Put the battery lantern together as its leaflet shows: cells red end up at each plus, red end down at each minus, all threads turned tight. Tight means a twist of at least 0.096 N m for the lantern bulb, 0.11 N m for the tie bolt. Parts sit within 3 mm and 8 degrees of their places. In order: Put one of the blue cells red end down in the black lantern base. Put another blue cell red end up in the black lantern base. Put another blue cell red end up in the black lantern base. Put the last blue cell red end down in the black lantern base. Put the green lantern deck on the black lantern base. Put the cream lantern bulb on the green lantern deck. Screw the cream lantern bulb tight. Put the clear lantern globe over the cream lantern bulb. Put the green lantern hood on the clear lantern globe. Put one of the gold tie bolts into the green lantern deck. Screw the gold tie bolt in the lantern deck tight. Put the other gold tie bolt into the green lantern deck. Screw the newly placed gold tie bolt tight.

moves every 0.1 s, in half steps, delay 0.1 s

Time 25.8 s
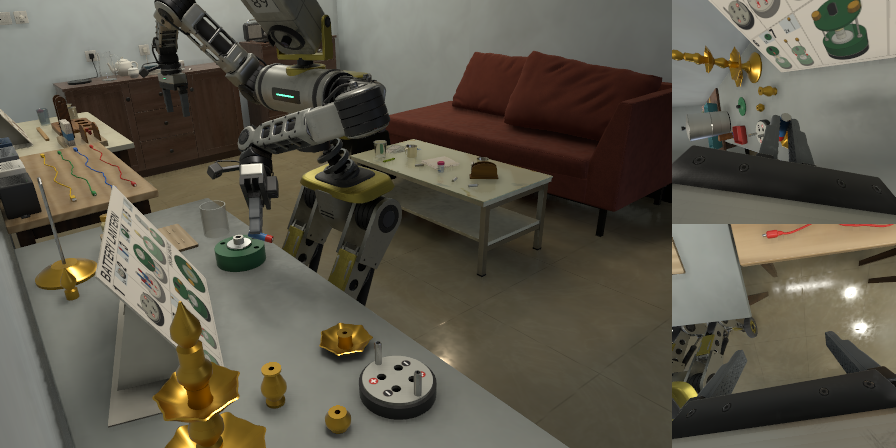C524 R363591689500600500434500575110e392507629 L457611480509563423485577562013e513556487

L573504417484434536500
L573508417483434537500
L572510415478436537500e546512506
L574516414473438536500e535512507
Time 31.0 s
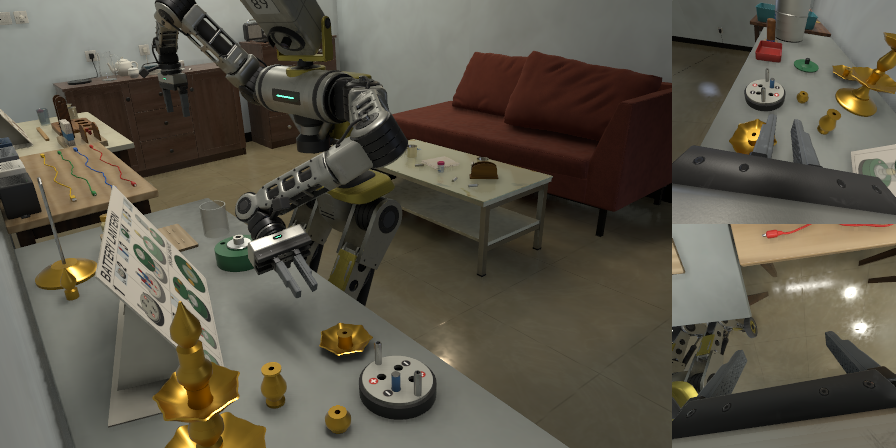C524 R363591689500600500434500575110e393508629 L477625456546543422412508453022e513567486

Re499498503 L421496601508534497500e420476507
L422496602509534499500e412478514
L423498604509536499500e409480521
L426502605509538499500e407486529
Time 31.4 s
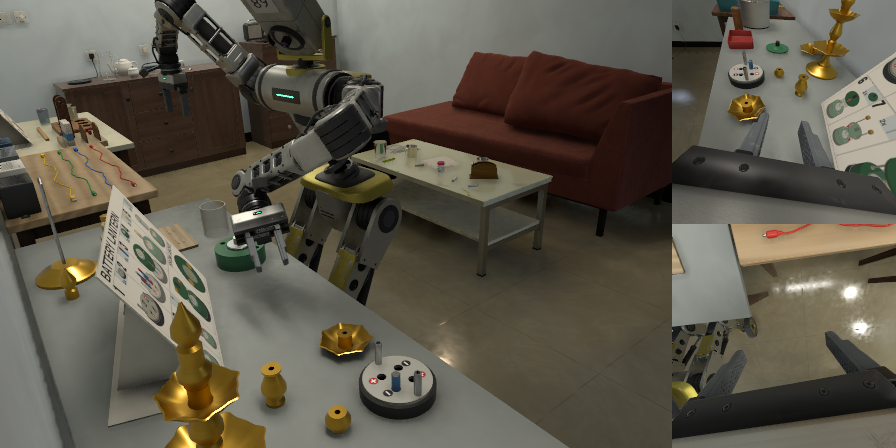C524 R363591689500600500434500575110e392507629 L459623478525547415403511477042e496562488

L427502606510538496500e409490535
L427502606511536498500e403476549
L428502608509536499500e402466558
L428502608509538499500e412476564
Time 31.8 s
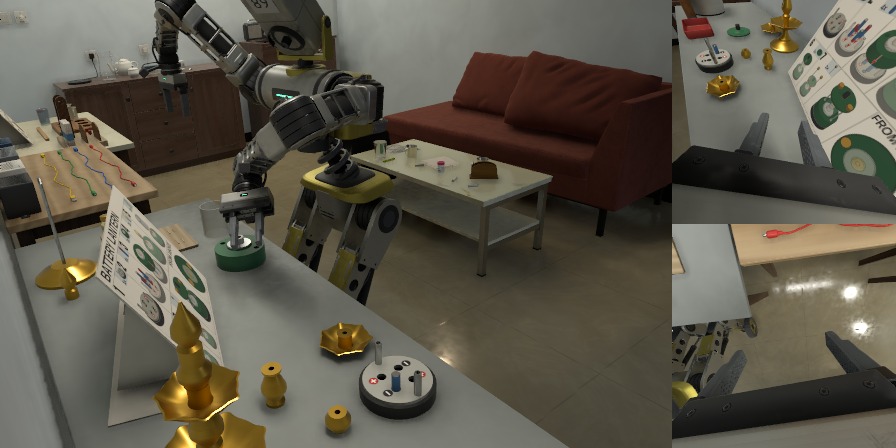C524 R363591689500600500434500575110e393507629 L443624502501553415401513507042e475558496

L428504608511538498500e421476570
L428504608511538498500e429480575
L427504609509538499500
L421508603509540499500
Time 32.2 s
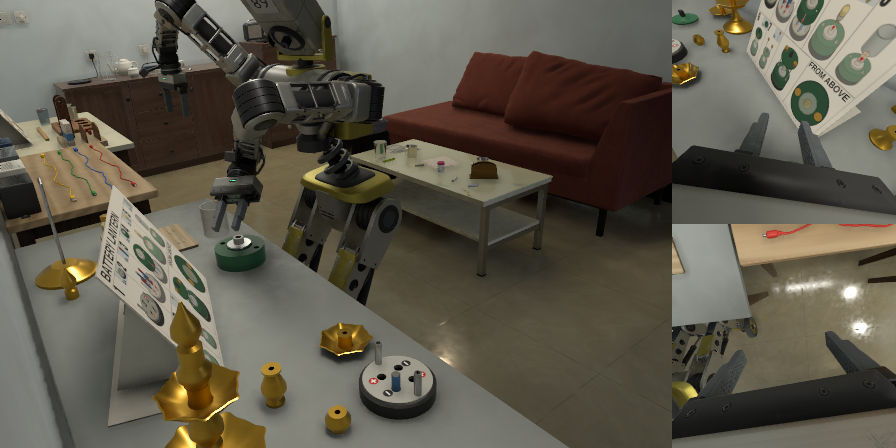C524 R363591689500600500434500575110e393507629 L427624526478558422408513536042e457553511

L413512599511542498500
L405518590511544498500
L397526581511544498500
L390534566512544500500
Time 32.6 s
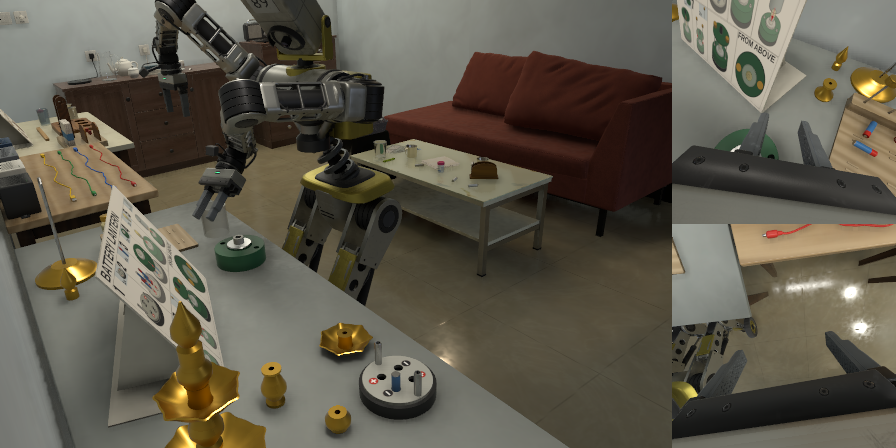C524 R363591689500600500434500575110e393507629 L408627548456564436423511563042e447555523

L385538553512544500500
L383542540511544498500
L383544528509542499500
L394542519510538501500
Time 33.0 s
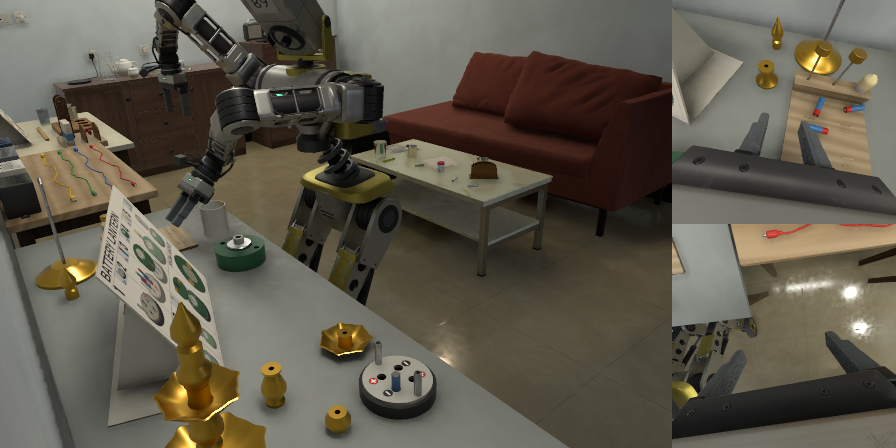C524 R363591689500600500434500575110e393507629 L383635561440569459448506585042e444560529

L411536515507534500500
L437526509506524501500e501542502
L460518504504514500500e503536498
L479510497503508501500e500518500
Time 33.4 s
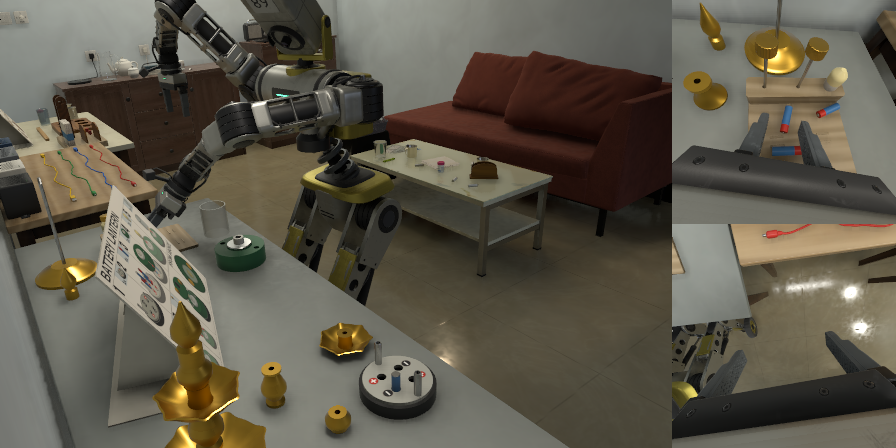C524 R363591689500600500434500575110e392507629 L363643566433571478470501595042e443569531

hold
hold
hold
hold
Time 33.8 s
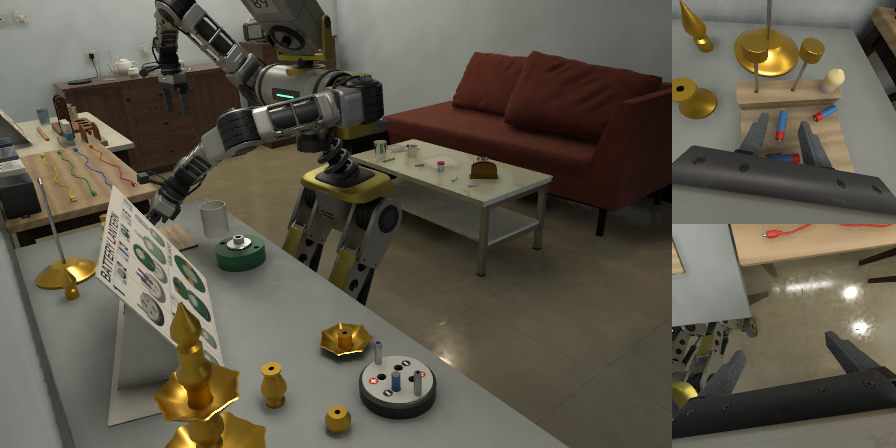C524 R363591689500600500434500575110e393507629 L361644565432571481474500596042e443571531

hold
L503518501500500500494
L504536502
L501538502
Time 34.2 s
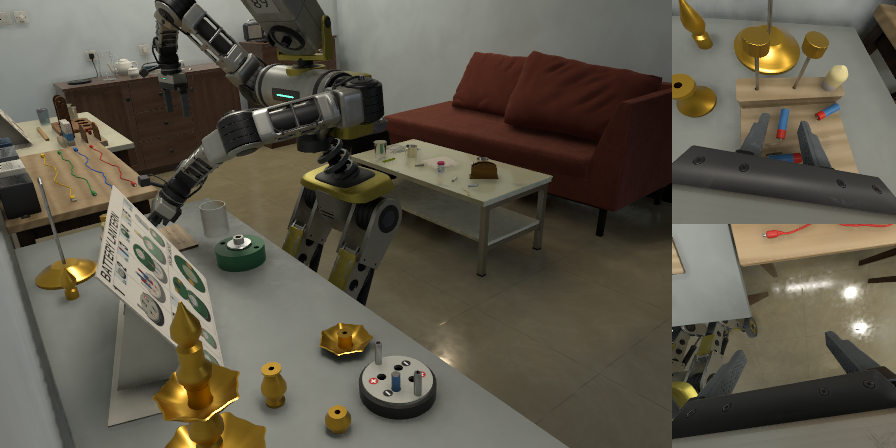C524 R363591689500600500434500575110e393507629 L361647565432571481473500596036e443572531

L500532500498500501500
L502518499
hold
L500500500
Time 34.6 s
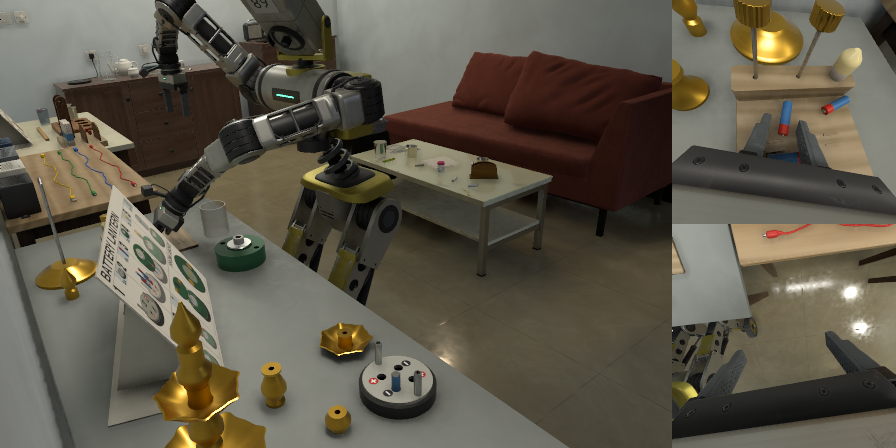C524 R363591689500600500434500575110e392507629 L361652565432570481473500596036e443577533

L500500500500500500464
hold
hold
hold
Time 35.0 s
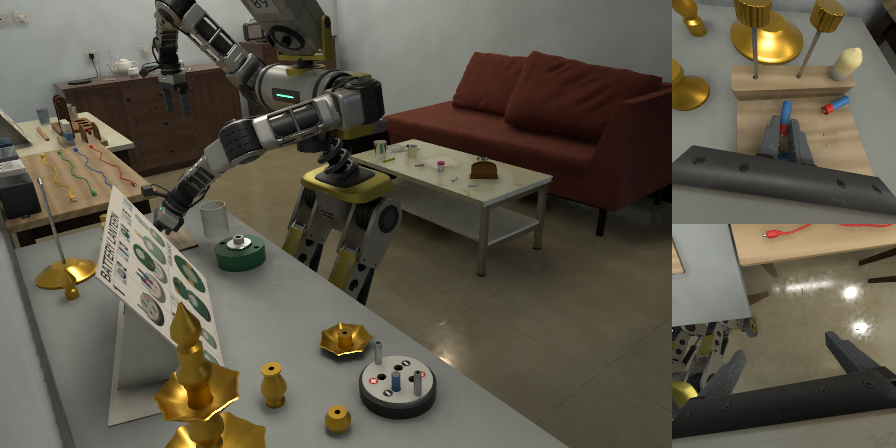C524 R363591689500600500434500575110e392507629 L361652565432570481474500596013e443577533

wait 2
L503476501499500498500
L513452499500500496500
L546438495500504488500e508436464
Re500500500 L582436492497510480500e520418450
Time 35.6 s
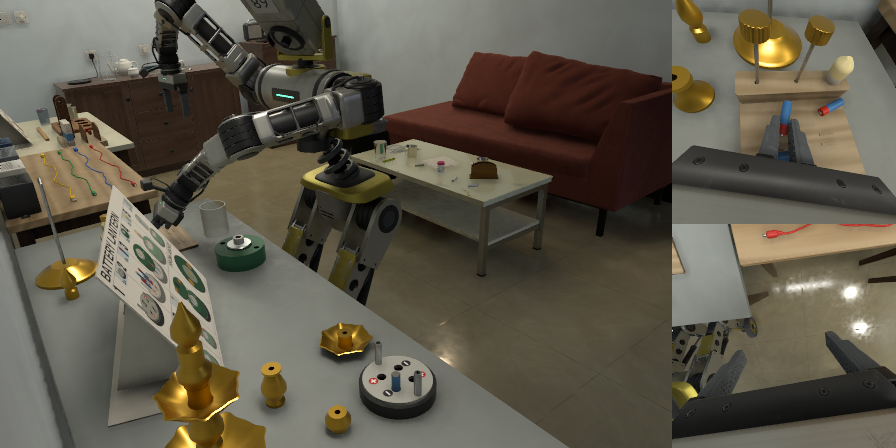C524 R363591689500600500434500575110e392507629 L364646565433572481474501597013e444569528

L601438489496512474500
L610444488494512471500
L613448481494512471500
L615450473495512470500e550430455
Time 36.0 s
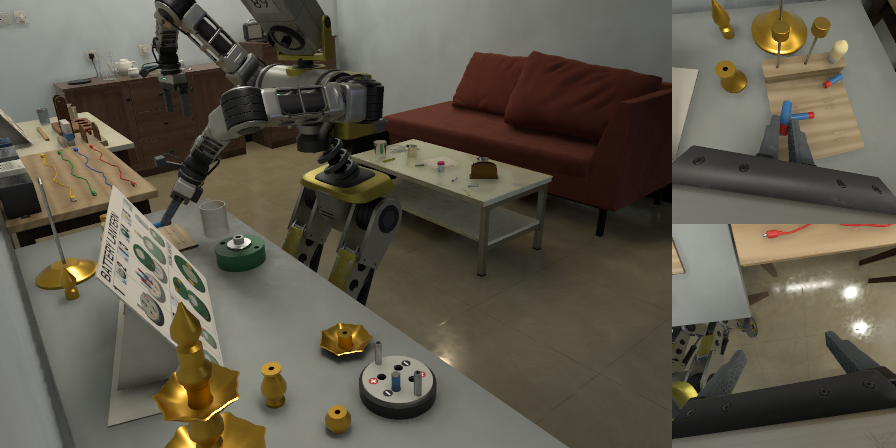C524 R363591689500600500434500575110e392507629 L383634563444581484482508598013e450556519

L614458460494512468500e559434454
L611466447494512468500e568446451
L607476433495512470500e579460446
L602484422495512470500e588470445
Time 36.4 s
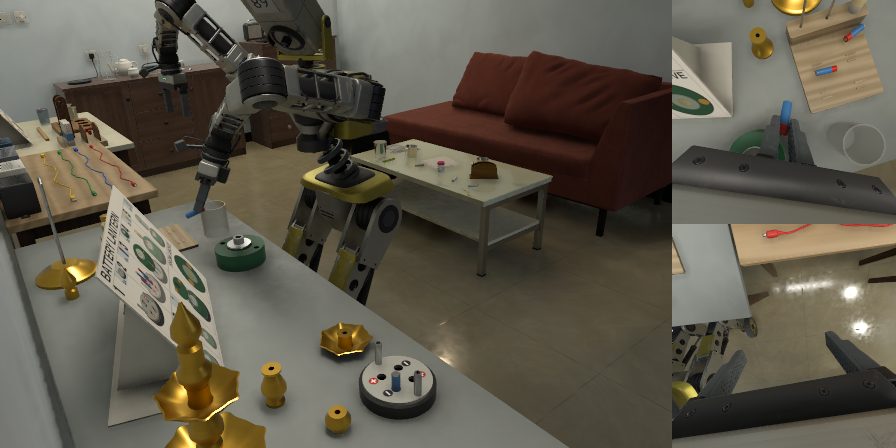C524 R363591689500600500434500575110e392507629 L408624555462591485494514599013e463542508

L597492414495510470500e591482450
L592496410495510470500e595490455
L590500406495512473500e598496460
L588502403495512473500e599500467
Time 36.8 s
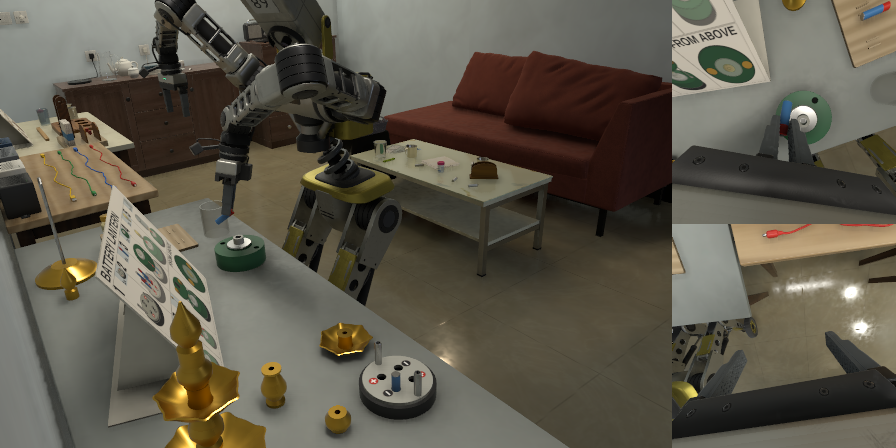C524 R363591689500600500434500575110e392507629 L430621537481597484506517598013e484537497

L588502403495510473500e597504475
L588500403495510473500e597524478
L588500403495510473500e604542478
L590502402495510473500e598550486
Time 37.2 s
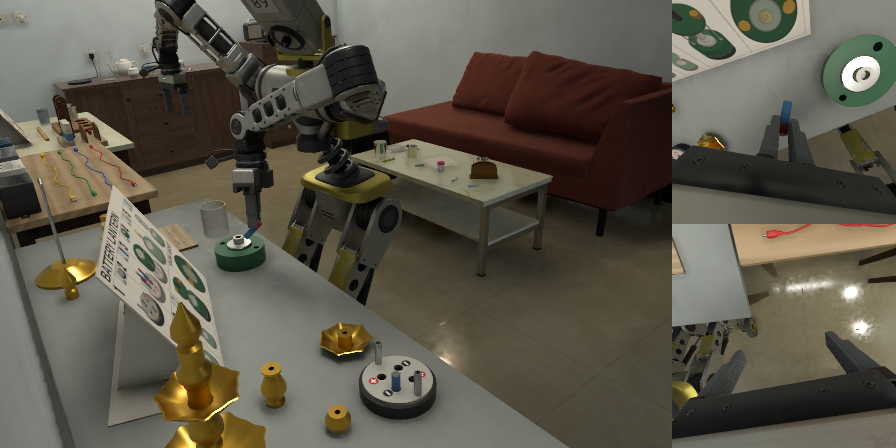C524 R363591689500600500434500575110e392507629 L449621516499598482518518597013e506539491

L589500400495512473500e591550495
L586500400495510473500e579542503
L586502400495510473500e569530509
L585502398495510473500
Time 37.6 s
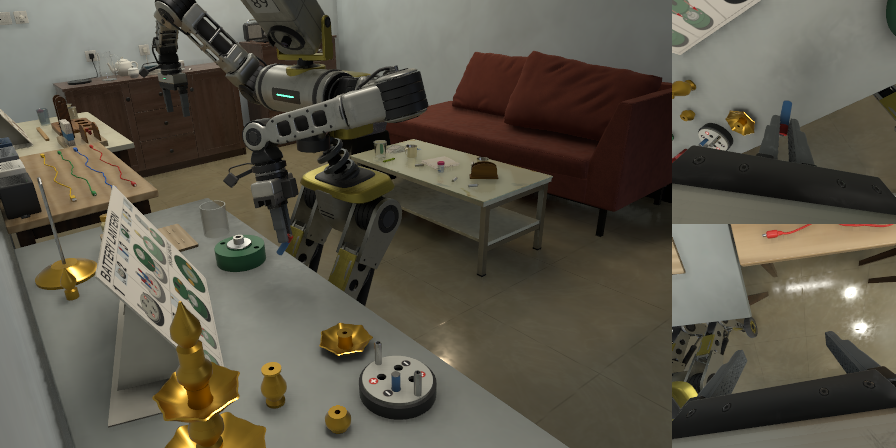C524 R363591689500600500434500575110e392507629 L468621495516596478529516594013e527550489

L584502396493510474500e552528512
L583502394493510474500e542528511
L580504394496510474500
L577504393496510474500
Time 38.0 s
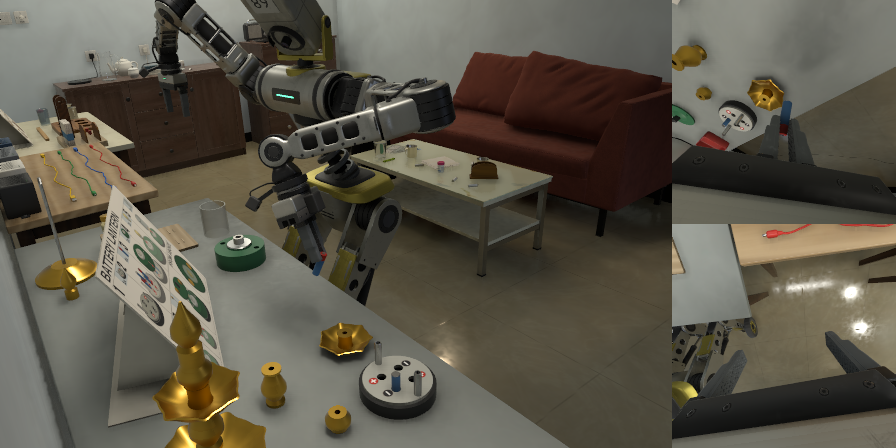C524 R363591689500600500434500575110e393507629 L487621472532591473539513591013e539556492

L576506391494510475500
L576506391494510475500
L573506391494510475500
L572508389494510475500e491518494
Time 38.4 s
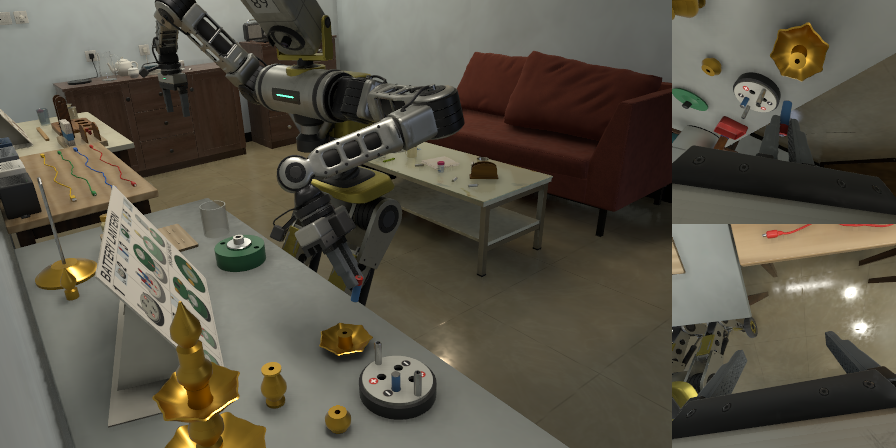C524 R363591689500600500434500575110e393507629 L503622449546583468548507588013e542558493

L572512392495512477500e486518492
L567522399496510479500e476516489
L546546429495508484500
L523570465
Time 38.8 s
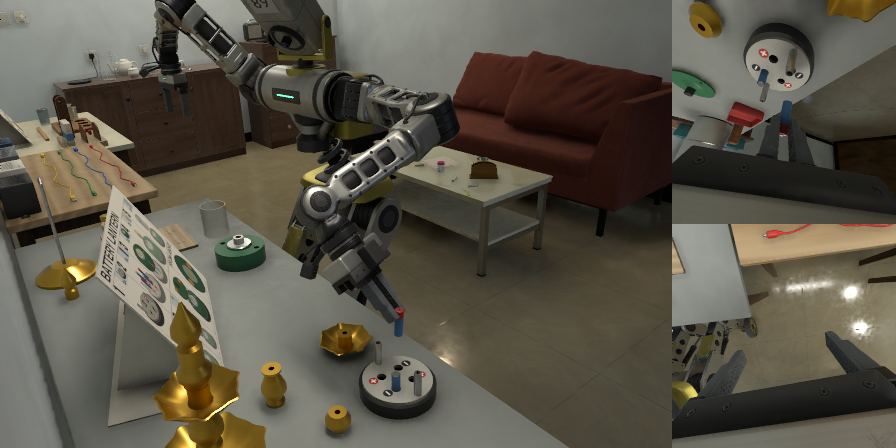C524 R363591689500600500434500575110e392507629 L520627424557573462555500584013e537563491

L510564486498502497500
L504544495
L500522500
L500506500
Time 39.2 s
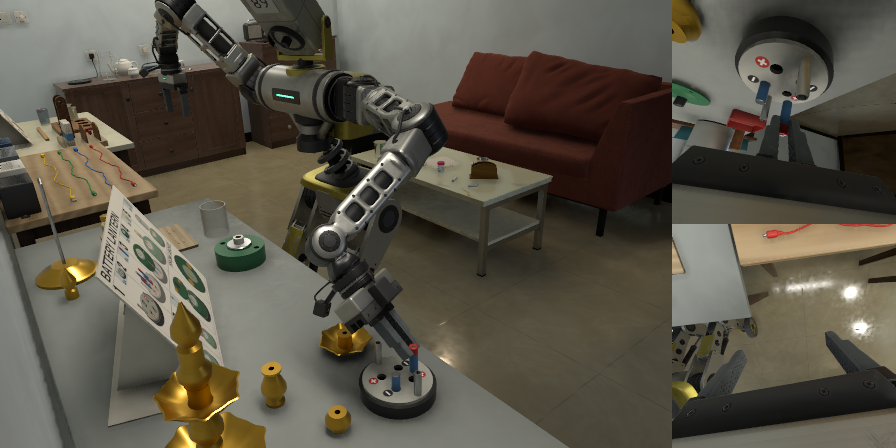C524 R363591689500600500434500575110e393507629 L521638422558571461556500583013e533566490

hold
hold
hold
L500502500
L501506497
